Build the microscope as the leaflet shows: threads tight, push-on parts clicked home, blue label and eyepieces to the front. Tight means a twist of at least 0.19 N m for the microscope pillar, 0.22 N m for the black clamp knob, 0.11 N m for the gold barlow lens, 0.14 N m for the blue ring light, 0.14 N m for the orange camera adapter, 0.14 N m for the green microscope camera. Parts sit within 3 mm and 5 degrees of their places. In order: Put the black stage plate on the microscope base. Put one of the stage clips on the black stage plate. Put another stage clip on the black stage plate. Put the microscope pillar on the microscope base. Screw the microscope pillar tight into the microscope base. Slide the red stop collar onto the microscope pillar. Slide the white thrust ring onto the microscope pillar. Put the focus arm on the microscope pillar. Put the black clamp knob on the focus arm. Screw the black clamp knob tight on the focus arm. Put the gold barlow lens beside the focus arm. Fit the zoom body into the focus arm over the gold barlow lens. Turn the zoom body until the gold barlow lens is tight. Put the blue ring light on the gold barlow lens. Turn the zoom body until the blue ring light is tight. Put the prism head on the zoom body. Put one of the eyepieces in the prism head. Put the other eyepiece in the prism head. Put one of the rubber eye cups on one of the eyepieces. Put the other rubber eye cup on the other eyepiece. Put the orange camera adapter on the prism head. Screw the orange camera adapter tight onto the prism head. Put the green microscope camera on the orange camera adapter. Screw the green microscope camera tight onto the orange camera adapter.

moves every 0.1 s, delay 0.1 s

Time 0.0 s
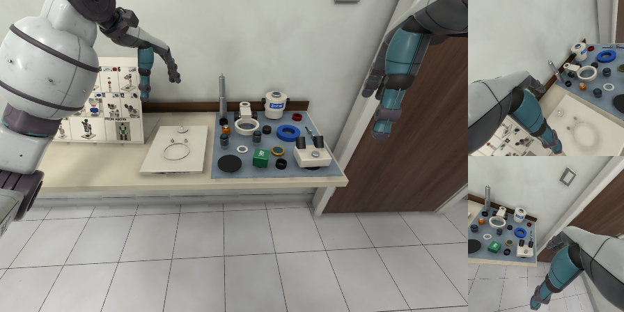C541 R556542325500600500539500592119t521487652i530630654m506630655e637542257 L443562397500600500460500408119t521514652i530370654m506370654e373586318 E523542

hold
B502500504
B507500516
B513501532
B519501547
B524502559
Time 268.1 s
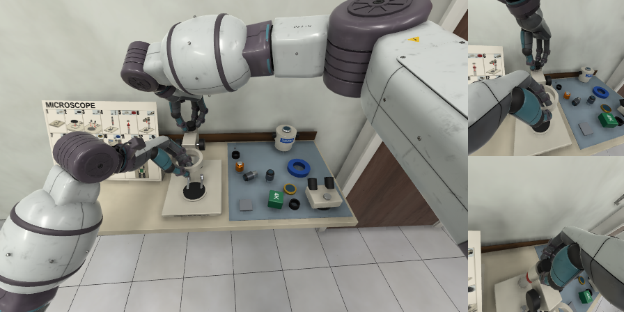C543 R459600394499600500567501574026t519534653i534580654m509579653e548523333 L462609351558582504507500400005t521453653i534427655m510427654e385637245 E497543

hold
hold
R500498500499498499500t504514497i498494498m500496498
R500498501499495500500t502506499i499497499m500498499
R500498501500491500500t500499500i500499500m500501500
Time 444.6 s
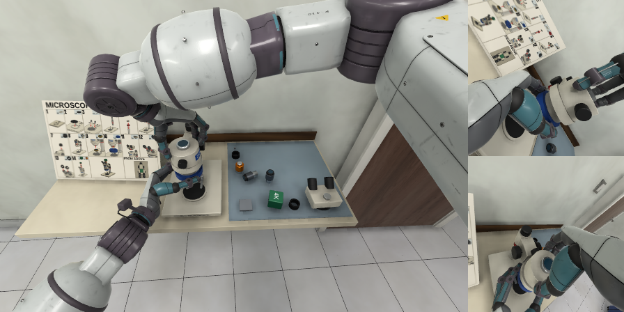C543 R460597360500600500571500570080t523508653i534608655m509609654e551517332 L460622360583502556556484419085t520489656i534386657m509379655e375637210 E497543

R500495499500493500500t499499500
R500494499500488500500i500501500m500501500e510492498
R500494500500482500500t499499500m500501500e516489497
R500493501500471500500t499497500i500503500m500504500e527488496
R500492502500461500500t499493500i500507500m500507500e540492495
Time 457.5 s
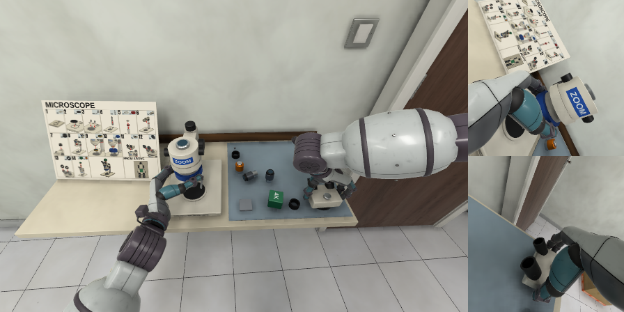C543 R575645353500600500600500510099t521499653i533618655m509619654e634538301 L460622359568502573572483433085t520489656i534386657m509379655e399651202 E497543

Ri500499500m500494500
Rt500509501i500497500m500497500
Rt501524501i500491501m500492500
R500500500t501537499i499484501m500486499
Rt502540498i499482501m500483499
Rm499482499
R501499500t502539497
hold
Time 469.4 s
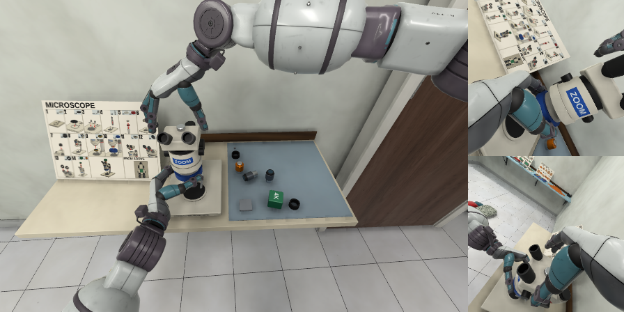C543 R460577361498600499400498497114t522490653i534625655m509626654e592522326 L460622359569502573572484433085t520488656i534386657m509379655e399651202 E497543

R500497500
hold
hold
R519490504500502499500t500503500m500498500
R539480508500505499500t500507500i500496499m500495500e530491486
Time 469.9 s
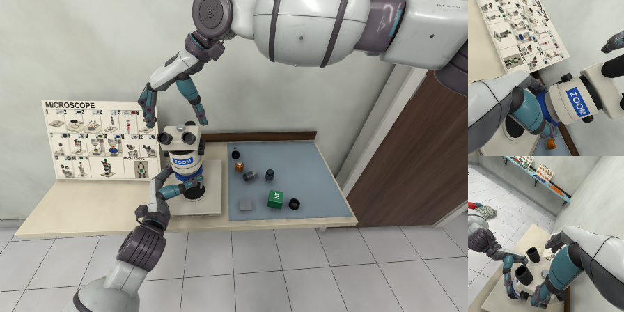C543 R460574361498600499400498497114t522490653i534625655m509626654e592521326 L460622359569502573572484433085t520488656i534386657m509379655e399651202 E497543

R549476510500507500500t500509500i500492500m500491500e538489481
R549481509500507500500t500510500i500491499m500490500e538493480
R548485510500506500500t499510500i500491500m500489500e536496480
R549491511500506500500t499510500i500490500m500489500e535498479
R550498511499507499500t500511500i500490500m501489500e535502478
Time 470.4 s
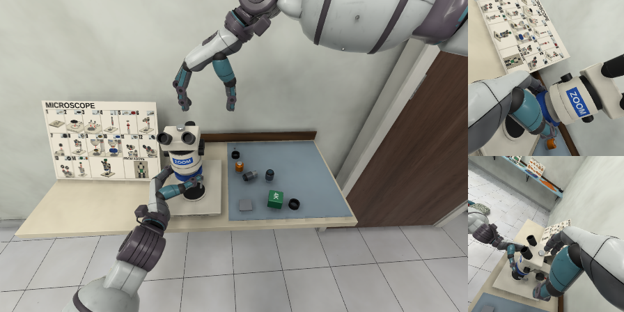C543 R483565366498600499400498508089t522504653i534614654m509613654e610517317 L460622360569502573572484433085t520488656i533386657m509379655e399651202 E497543

R550504510499507499500t500511500i500489500m501490500e532505479
R546515510500507499500t500511500i500490500m500490500e530510480
R541527509500508499500t500510500i500489500m500489500e527512481
R533538507500508499500t500502500i500495500m500495500e523516484
R527543506500507499500t500502500i500495500m500496500e519518487
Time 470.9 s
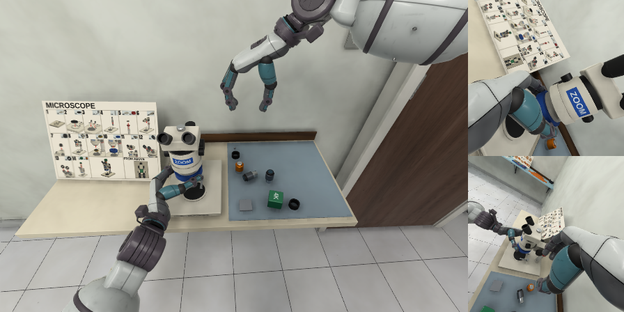C543 R509570371499600499402499521056t521520653i534597655m509596654e627521305 L460622359569502573572484433085t520488656i534386657m509379655e398651202 E497543

R522546505500507500500t500502500e515516490
R518549504500506500500t500505500i499497500m500497500
R517549504501506499500t500499500i500499500m500499500
R517549505501507499500t500501500i500499500m500499500e509517493
R517549504501507500500i500501500m500501500e507515494
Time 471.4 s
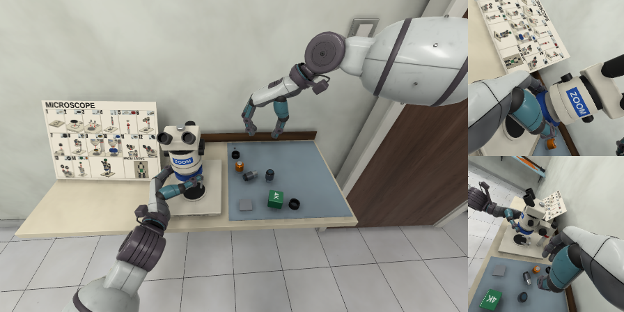C543 R520595374500600499406500533047t521524653i533592655m509591654e635531300 L460622359569502573572484433085t520488656i534386657m509379655e398651202 E497543

R517549503501506500500t500501500e508516493
R517549503501506500500e505517495
R516548504500506500500e504518496
R511544503501504500500e501516499
R506540501501503499500i500499500
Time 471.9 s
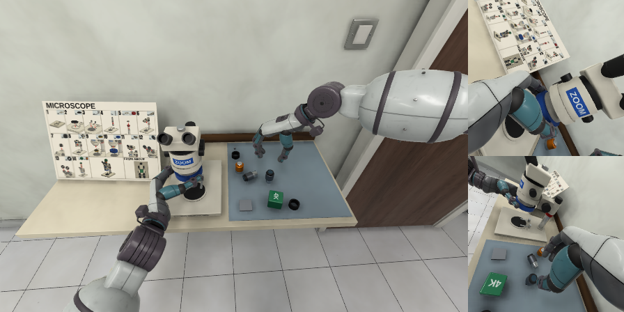C543 R529621376500600499410500544048t521524653i533593655m509592654e639540297 L460623360569502573572484433085t520488656i533386657m509379655e399651202 E497543

R502522500
R500508500500500500500
hold
hold
hold
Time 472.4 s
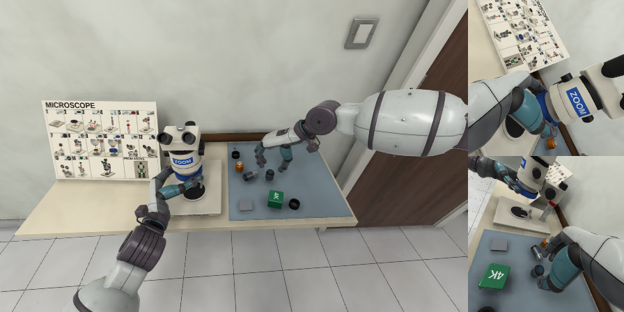C543 R531632376500600500411500546048t521524653i533592655m509592654e638544297 L460622359569502573572484433085t520488656i534386657m509379655e399651202 E497543

R501510499
R501520498
R500525499
R500521500e496508503
R500515500e498503502
R500508500
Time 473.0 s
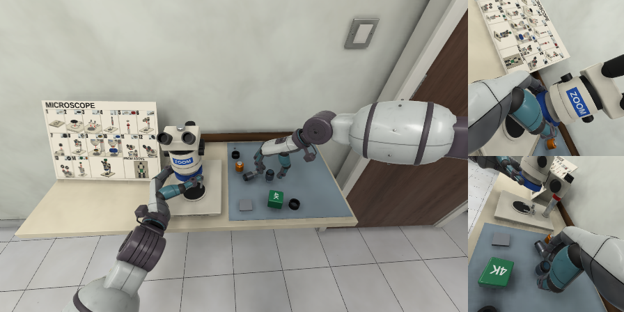C543 R531641376500600499411500546048t521524653i533592655m509592654e637549298 L460622359569502573572484433085t520488656i534386657m509379655e399651202 E497543

R500505500
hold
R500501500
hold
hold
hold
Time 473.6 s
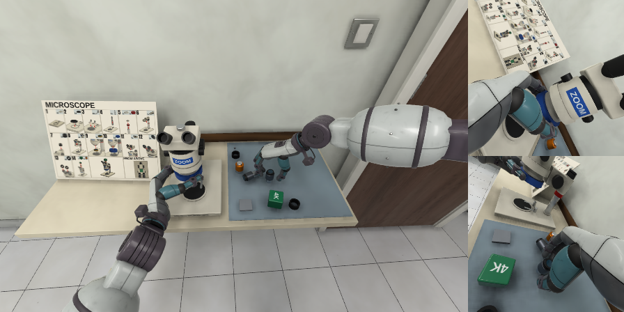C543 R531643376500600500411500546048t521524653i533592655m509592654e637549298 L460622359569502573572484433085t520488656i534386657m509379655e399651202 E497543

Rt500503500i500497500m500497500
Rt500505500i500495500m500495500
Ri500495500m500495500
Rt500504500i500495500m500495500
Rt500504500i500495500m500495500
Rt500504500i500495500m500495500
Rt500504500i500495500m500495500
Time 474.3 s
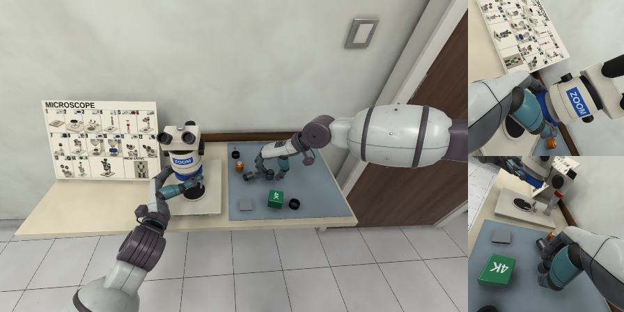C543 R531643376500600500411500546034t521530653i533584655m509585654e637549298 L460622359569502573572484433085t520488656i534386657m509379655e399651202 E497543

Rt500504500i500495500m500495500
Rt500505500i500495500m500495500
Rt499500500i500500499m500495500
Rt500504499i500498499m500499499
R501499500t501511497i499495498m500497498
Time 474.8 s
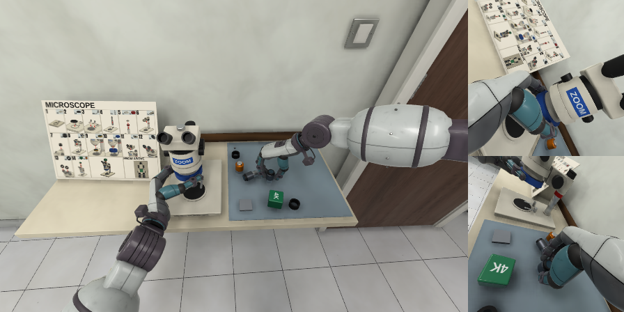C543 R531643376500600500411500546026t521533654i534579655m509579655e637549298 L460622359569502573572484433085t520488656i534386657m509379655e399651202 E497543

R500497500t501514497i499493499m500496498
R500493500m499495498
R500488500t501512497m499494498
R500483500i499493498
R500481499t501512497
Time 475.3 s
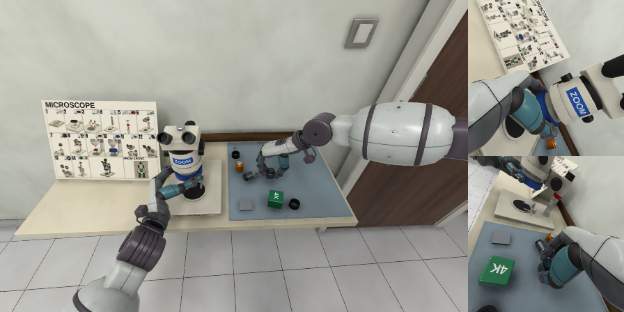C543 R531640376500600500411500546023t521535653i534579655m509579654e637548298 L460622359569502573572484433085t520488656i534386657m509379655e399651202 E497543

R500481499
R500484500t501514497i499493498m500493498e501492499
R500491500t502516496i499492498m500493497e500493500
Rt502517495i499491497m500492496
R500501500
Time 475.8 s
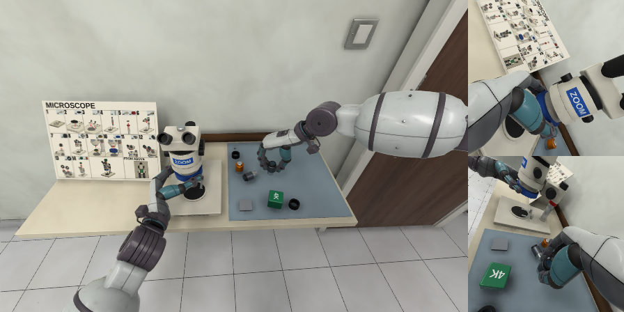C543 R531632376500600500411500547023t521535653i534578655m509578655e639545297 L460622360569502573572484433085t520488656i533386657m509379655e399651202 E497543

Rm500492497
hold
hold
R492479490503494497500
R484458480506487494500
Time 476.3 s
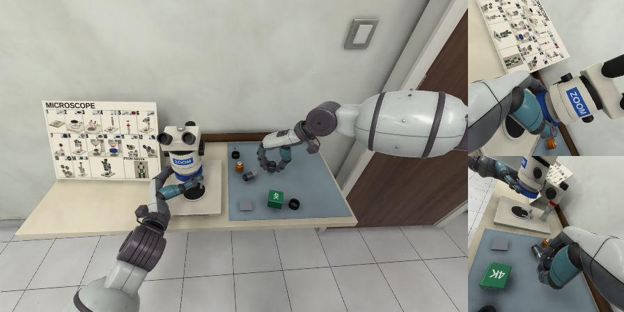C543 R531633376500600500411500546022t521535653i534578654m509578654e639545297 L460622360569502573572484433085t520488656i534386657m509379655e399651202 E497543

R480448476508485493500e500472500
R481450476507485493500e498473501
R482450476507484493500e496475502
R482450476507484493500e496475502
R482451475506484493500e493473503
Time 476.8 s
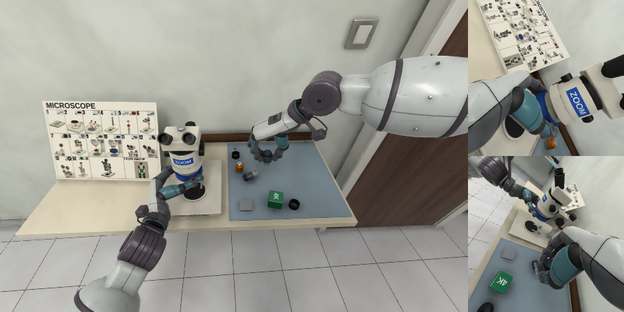C543 R523608365510598515403506522022t521535653i534578654m509579654e639532297 L460623360569501573572484433085t520488656i533386657m509379655e399651202 E497543

R481449476507484493500
R481451476507484493500
R480453475506485493500e487472506
R477457475507484492500
R473462474507484492500
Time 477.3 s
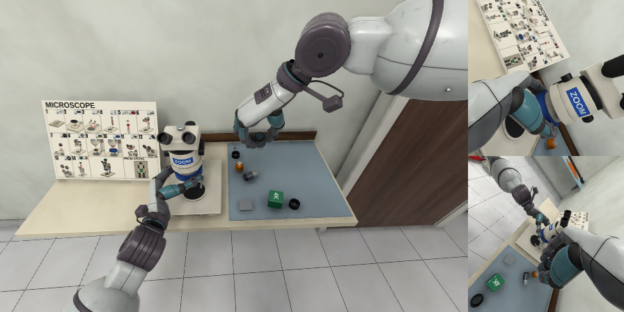C543 R513582352515594532402517495022t522535653i534578654m509579654e634518298 L460622359569502573572484433085t520488656i534386657m509379655e398651202 E497543

R467470473507484493500
R463477474507484493500e468472517
R457487474507484492500
R452493474507484493500
R449499478507484493500e449480525
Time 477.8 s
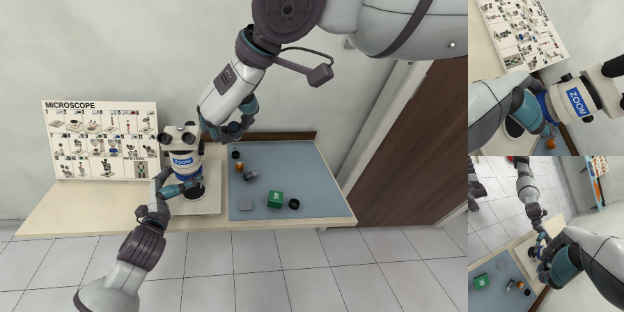C543 R495567339515585550411533470022t522535653i534578654m509579654e619504307 L460622360568502573572484433085t520488656i534386657m509379655e399651202 E497543

R448500483507485493500e444480524
R447500490507485493500e441483522
R446501498508484493500e441488520
R448502506508484494500e443493517
R453504511506486495500e450496513
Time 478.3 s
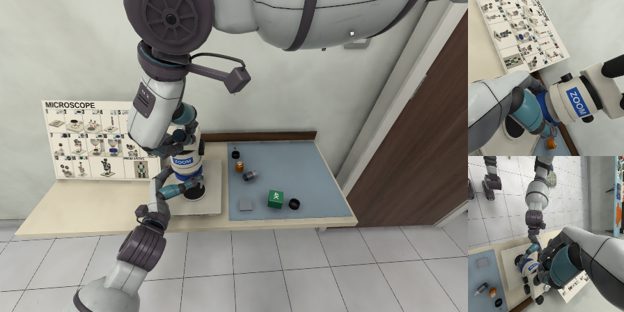C543 R467566333509576565428550452022t522535653i534578654m509579654e588495319 L460622360568501573572484433085t520488656i534386657m509379655e399651202 E497543

R471509515504491497500e469503509
R489513515
R500509511
R502504505
hold
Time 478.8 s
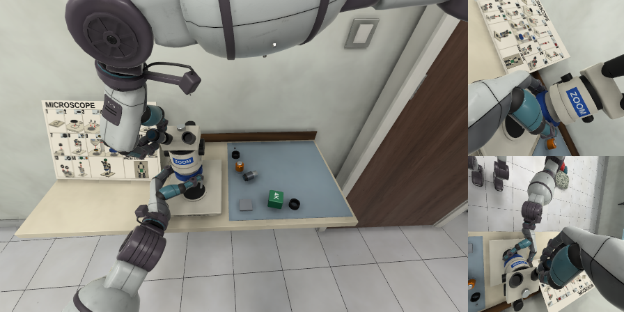C543 R453571339504571570438557446022t522535653i534578654m509579654e574496324 L460622359569502573572484433085t520488656i534386657m509379655e399651202 E497543

hold
hold
hold
R500501502501499501500
R500502503501497502500
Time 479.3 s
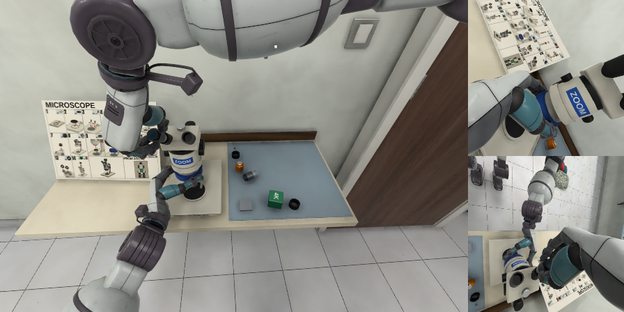C543 R453571339503571570438557446022t522535653i534578654m509579654e574497324 L460622359569502573572484433085t520488656i534386657m509379655e399651202 E497543

R501503503501498502500
R501503502
R500502502
R499502502t503516496
R500502502
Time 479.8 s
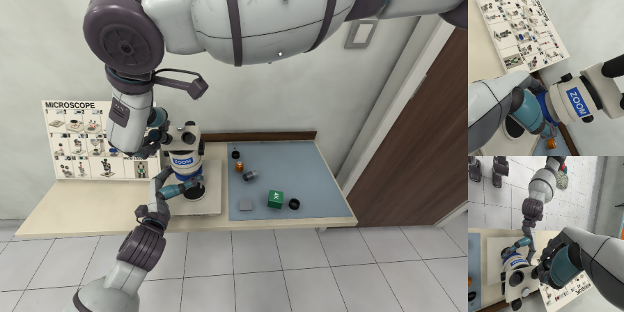C543 R453572341500570571438556445022t522535653i534578654m509579654e576499324 L460622359569502573572484433085t520488656i534386657m509379655e398651202 E497543

R500502502
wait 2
R500500500
hold
R500501501
R500504504
